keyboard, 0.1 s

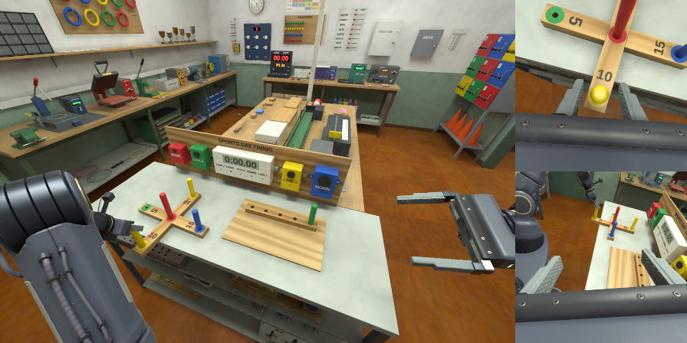R 292 303 236, -88 35 30, 20 -30 93, 110. L -465 595 466, 10 81 57, 98 0 -18, 48. Base. Camera 734, 0 59 81, 100 0 0

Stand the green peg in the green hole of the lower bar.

L> d9 r18 w10 e1
